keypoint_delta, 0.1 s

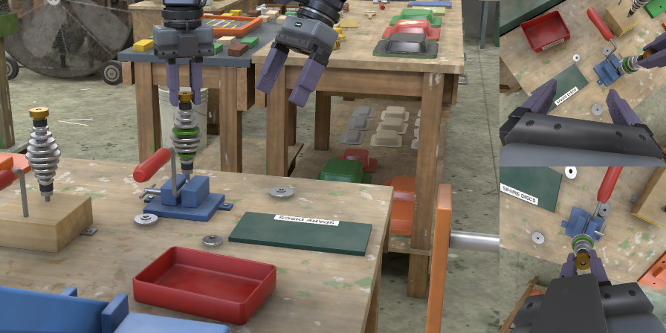R -113 313 1262, 0 100 0, -96 0 -30, 27. L 51 286 1195, -43 87 -25, -50 0 87, 94. Base. Camera 513, 0 33 94, 100 0 0

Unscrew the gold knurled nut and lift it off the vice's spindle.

R500500500474500493526500506 L500500500 B500500500
